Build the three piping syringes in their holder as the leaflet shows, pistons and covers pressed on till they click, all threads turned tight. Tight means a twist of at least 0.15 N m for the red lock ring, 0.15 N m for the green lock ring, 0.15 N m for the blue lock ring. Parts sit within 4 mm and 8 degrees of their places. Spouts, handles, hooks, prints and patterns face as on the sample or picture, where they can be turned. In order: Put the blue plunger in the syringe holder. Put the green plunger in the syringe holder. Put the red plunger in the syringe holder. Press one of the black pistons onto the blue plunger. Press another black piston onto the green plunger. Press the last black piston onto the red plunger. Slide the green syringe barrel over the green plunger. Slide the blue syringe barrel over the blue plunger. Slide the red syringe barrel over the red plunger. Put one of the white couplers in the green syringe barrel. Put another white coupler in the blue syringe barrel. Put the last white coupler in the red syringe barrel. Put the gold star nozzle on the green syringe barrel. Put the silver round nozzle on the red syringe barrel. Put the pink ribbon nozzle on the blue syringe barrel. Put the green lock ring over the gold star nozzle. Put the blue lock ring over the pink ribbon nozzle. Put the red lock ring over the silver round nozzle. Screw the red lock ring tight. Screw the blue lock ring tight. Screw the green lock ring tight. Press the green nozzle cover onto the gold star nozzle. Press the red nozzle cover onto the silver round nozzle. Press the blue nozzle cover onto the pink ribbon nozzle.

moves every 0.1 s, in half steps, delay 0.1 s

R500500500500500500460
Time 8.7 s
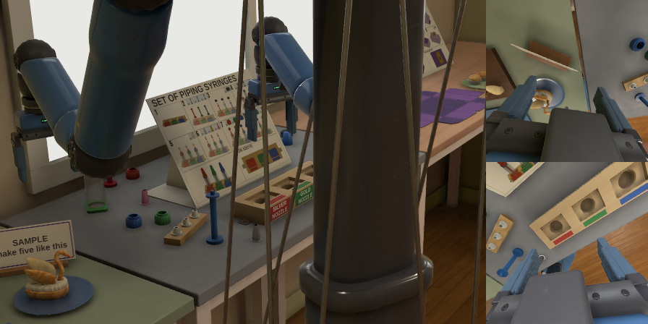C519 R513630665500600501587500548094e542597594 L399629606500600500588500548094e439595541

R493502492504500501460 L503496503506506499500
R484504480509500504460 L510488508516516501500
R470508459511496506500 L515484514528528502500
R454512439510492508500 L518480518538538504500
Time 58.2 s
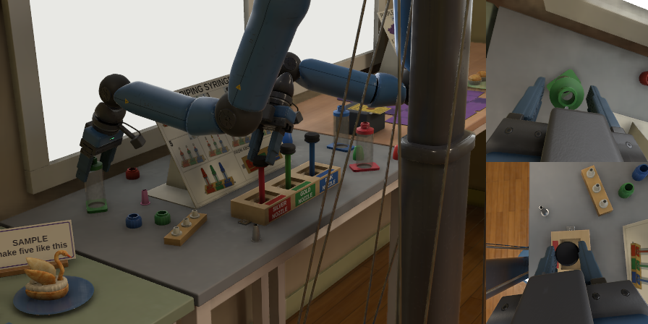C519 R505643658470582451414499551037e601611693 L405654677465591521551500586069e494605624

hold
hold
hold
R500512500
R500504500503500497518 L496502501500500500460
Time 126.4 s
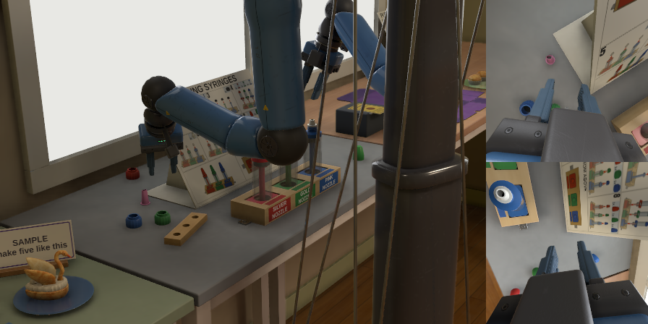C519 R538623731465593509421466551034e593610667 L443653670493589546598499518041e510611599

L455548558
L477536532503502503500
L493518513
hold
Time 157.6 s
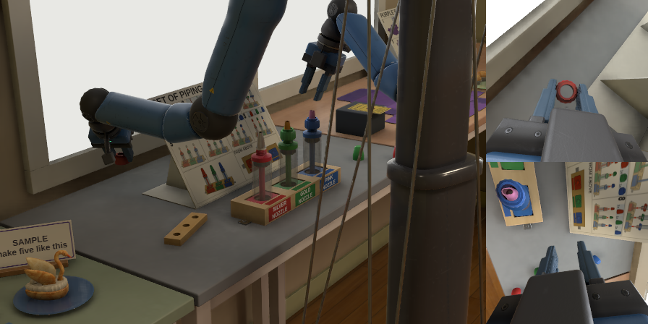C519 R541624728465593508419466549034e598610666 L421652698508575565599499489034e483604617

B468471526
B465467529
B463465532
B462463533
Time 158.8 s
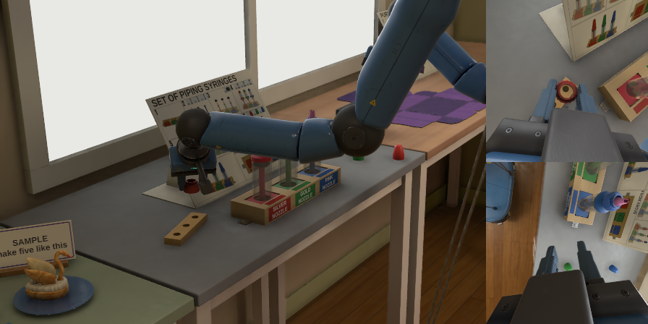C519 R576623705464593497409466523034e648610662 L470651641488575565598500518034e554604581

B478480518
B483485514
B489490509
B495496504
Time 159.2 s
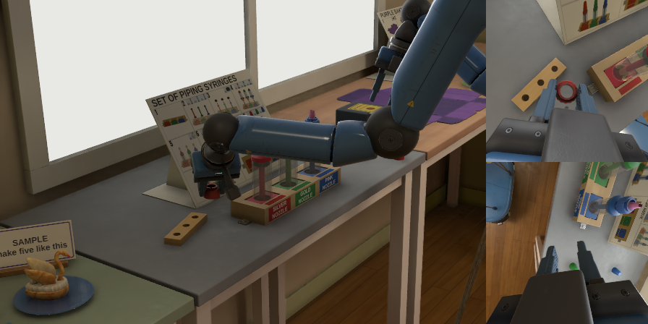C519 R582623702464593496408465519034e655610663 L479650634485575564598500522034e564604578

hold
hold
hold
hold
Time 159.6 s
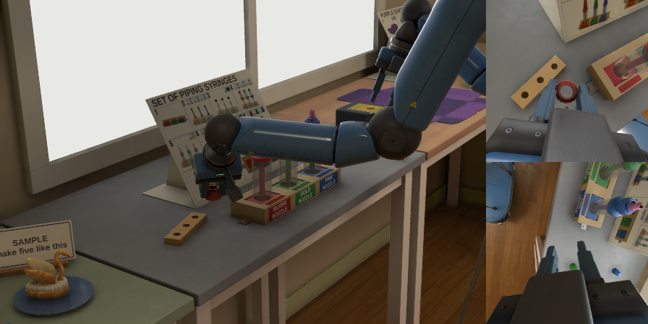C519 R581624702465593496408466519034e656610663 L478651633485575564597500523034e565604578

hold
L504478501
L505458503500496500500
L512434513500490500500
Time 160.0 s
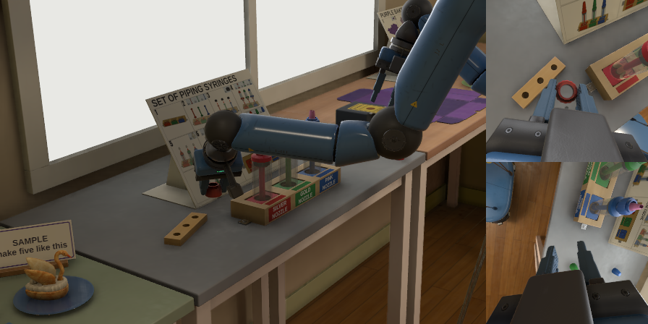C519 R582623702464593496408466519034e656610663 L479648633485575564597500523034e565604578

L521414525500486500500
L540412542498484500500
L559422558500482500500
L571438569502480500500
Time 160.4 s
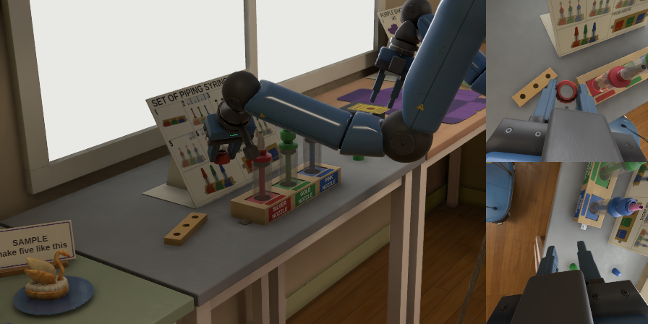C519 R581624702464593496408466519034e656610663 L486630640477576561594500534034e571606579

L574452574502482500500
L568464570502484500500
L558478560502488500500
L540496542
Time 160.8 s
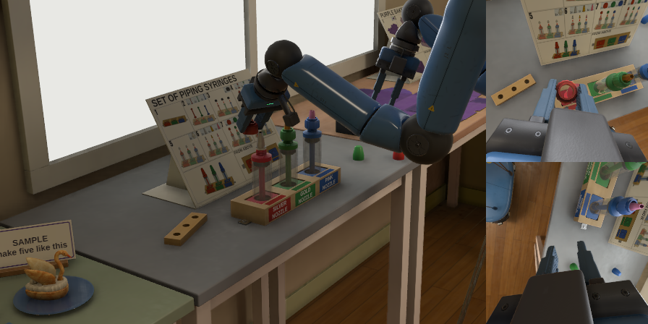C519 R582623702464593496408466519034e656610663 L501620656469575558588501547034e580608582

L522508521500498498500
L508506508
hold
L500500500
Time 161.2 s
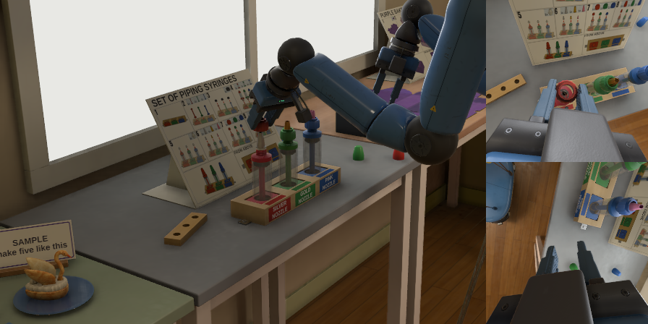C519 R582623702464593496408466519034e656610663 L506621660468575558588500548034e583609583

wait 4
L498500500
hold
hold
hold
L502506498
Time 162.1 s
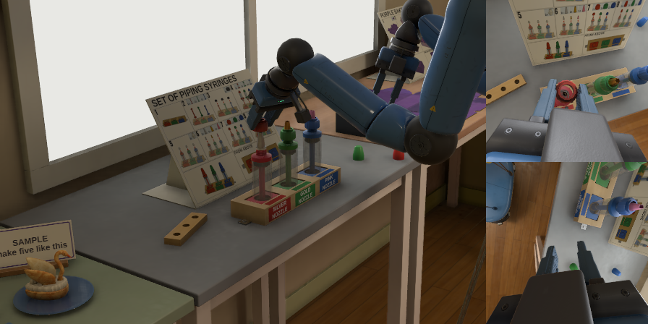C519 R582624702464593496408466519034e656610663 L505621660468575558588500548034e583609583

L503516497
L500524498
L500528500
L500528500
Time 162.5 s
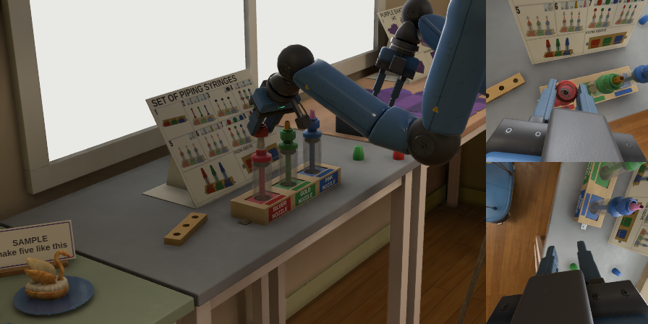C519 R582624702464593496408466519034e656610663 L505625660468575558588500548034e584609582

L502528498
L500522498
L500518500
L500518500
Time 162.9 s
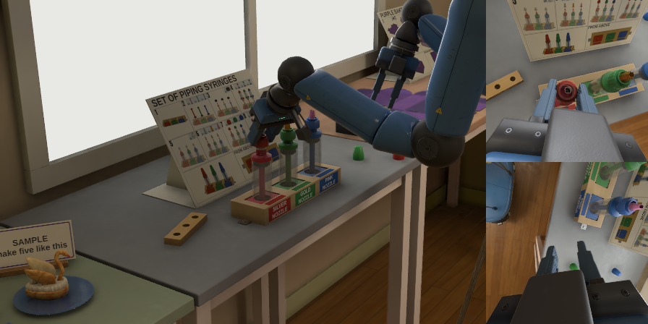C519 R582624702464593496408466519034e656610663 L505631660468575558588500548034e586609580

L502516500
L500510500
hold
hold
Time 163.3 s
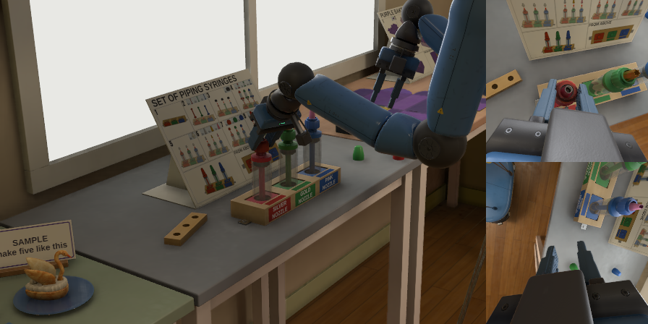C519 R582623702464593496408466519034e656610663 L506633660468575558588500548034e586609580

hold
L500504498500500500518
hold
hold
hold
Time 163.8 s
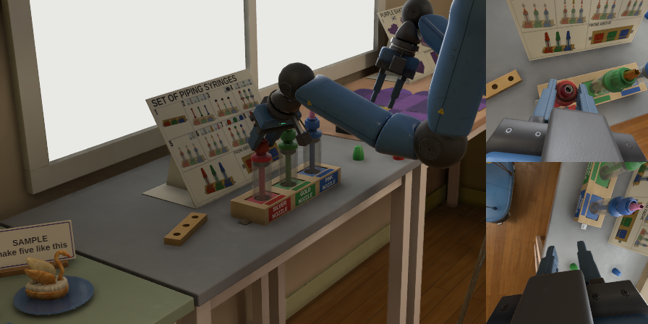C519 R582624702464593496408466519034e656610663 L506633660468575558588500548034e587610580

hold
hold
R496498499500498500516 L500496500
R482496500504494499500 L500478500
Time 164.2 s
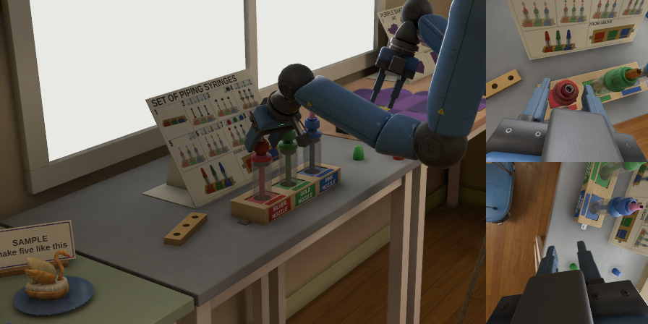C519 R581624702464593495408466519034e656610663 L506634660468575558588500548052e587610580

R463492500508486500500 L500458500
R445488500516468500500 L500446500500496498500
R434486500525452497500 L500446500502488490500
R429486499528444496500 L498464500505462466500
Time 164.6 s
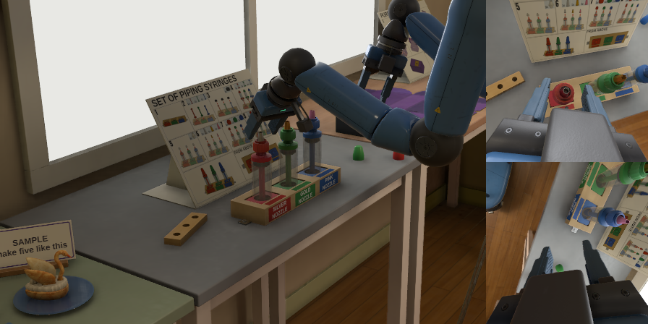C519 R572622702466594498406466498050e650609666 L506625660468575558586498550052e585609581

R429486499528440494500 L500484498508434444500
R430486501526440491500 L500492498510416437500
R430488501523440489500 L500494498508410436500
R431492499520440484500 L502496500507406438500
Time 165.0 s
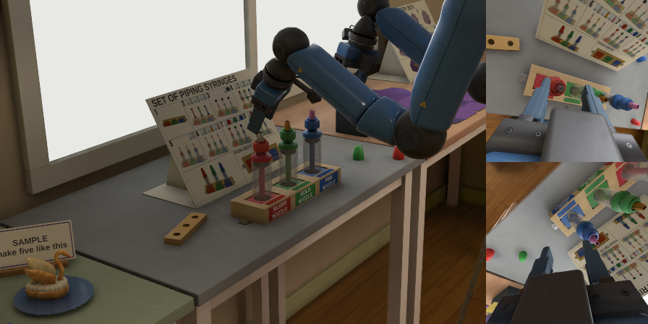C519 R556619702471596503416477451050e637604670 L506621659473584547543467584052e579607587

R433498498516442481500 L500498500505402442500
R437512498511446480500 L498500502504400446500
R447530499505452477500 L500500502501398451500
R469554499497470475500 L500502502499396457500
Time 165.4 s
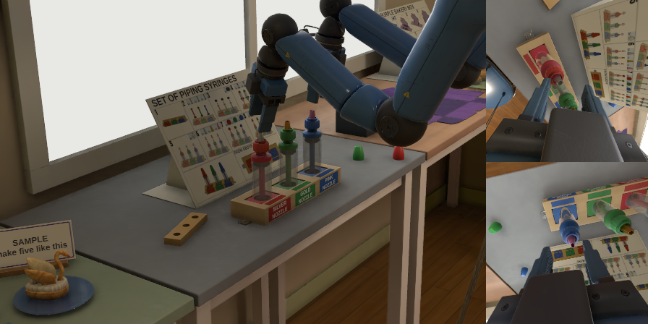C519 R540622702488599504446496416050e617593673 L506621660483594530450465579052e570602596

R490570500493490476500 L502504502498392461500
R500564498495498485500 L502506502499390465500
R502544498 L502506500502390472500
R504522499 L502508498501390478500
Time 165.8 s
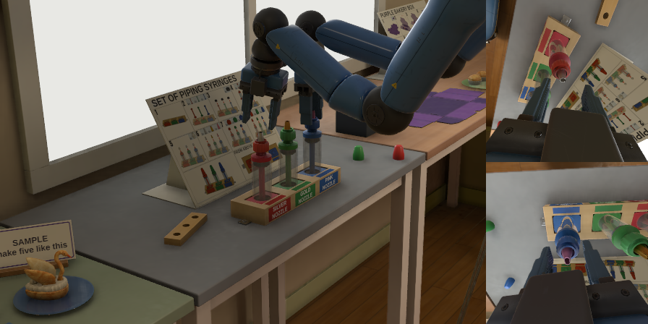C519 R539634702500600500451500413050e612589675 L505622660488597519404484523052e567599600

L503508497498392479500
R500500500 L501512496498404483500
L501518496495424487500
L502534498487456485500
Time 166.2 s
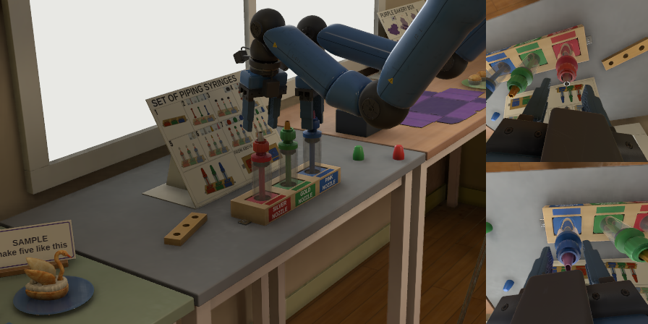C519 R539636702500600500451500413050e613590674 L506625659492599508417498445052e565596604

L502546500483486482500
L500546500490498488500
L500538498
L502522498
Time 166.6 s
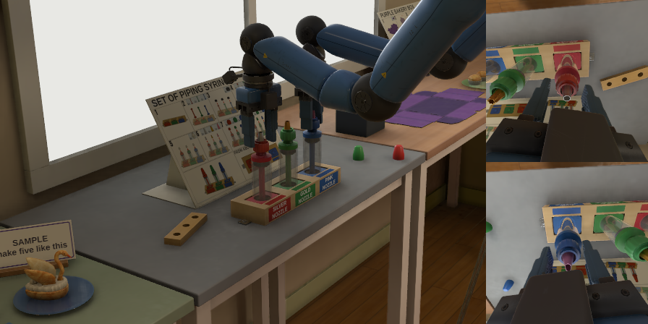C519 R539636702500600500451500413050e613590674 L506634660501600500421501439052e562594606

hold
hold
hold
hold
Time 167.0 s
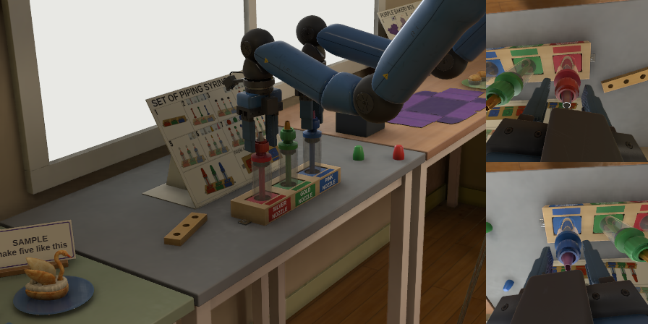C519 R539636702500600500451500413050e613590674 L506636659500600500420501439052e563594606

hold
hold
R500498500
hold
hold
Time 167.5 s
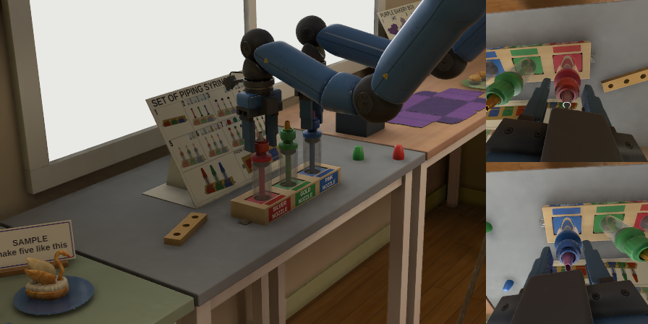C519 R539636702500600500451500413050e613590674 L506636659500600500420501439052e563594606

hold
R500500498 L500500498
R501500494500500500460 L501500496498500500460
R503498495500500500460 L501498496498500500460
R502498498500500500460 L502498500500500500460
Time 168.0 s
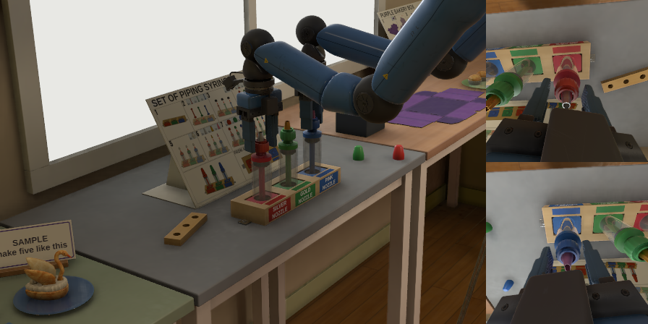C519 R539636701500600500451500413050e613590674 L506636659501600500420500439052e563595606

L502500500502500500460
L500500500500500500490
R500500500500500500464 L500500500500500500490
R500500500500508500500 L500500500500508500490
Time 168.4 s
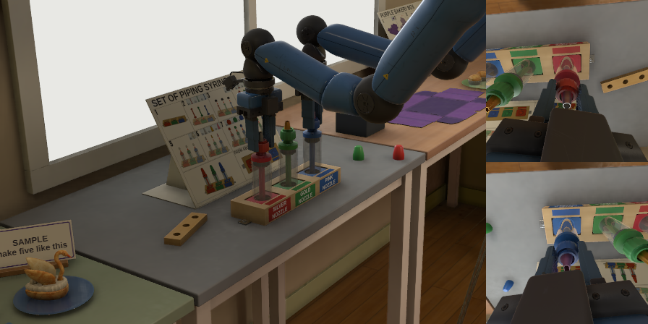C519 R539636701500600500451500413035e613590674 L506636659500600500420500439035e563595606

R500502500500548500500 L500502500500548500500
R500504500500590500500 L500504500502590500500
R500504500500608500500 L500504500502608500500
R500504500500610500500 L500504500500610500500
